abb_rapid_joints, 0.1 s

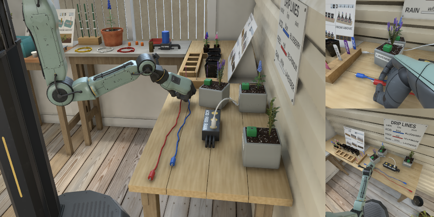R joints -2 -5 113 10 -64 32, 578 102 832, 16 49 -86, 94 -33 -2, 1, tips 22 41 128, 24 69 130, 8 52 80, -14 49 71. Torso joints 640. Base. Camera 384 -1158 1385, 7 90 -43, 99 -10 -5
MoveAbsJ [-2.5,-4.5,113.5,10.3,-64.2,32.0], vmax, fine, tool0;
g_MoveTo 0.5;
Set_thumb [22.0,40.7,128.3];
Set_index [24.4,68.8,130.3];
Set_middle [8.4,51.9,79.5];
Set_ring [-13.9,49.4,71.4];
Set_torso [640.1];
Set_base [0.0,0.0,0.0];

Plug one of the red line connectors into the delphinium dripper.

MoveAbsJ [-2.4,-4.4,113.4,10.4,-64.2,32.0], vmax, fine, tool0;
g_MoveTo 0.0;
Set_thumb [23.0,51.0,123.8];
Set_index [26.1,58.6,125.0];
Set_middle [8.4,52.8,76.9];
Set_ring [-13.9,50.5,67.9];
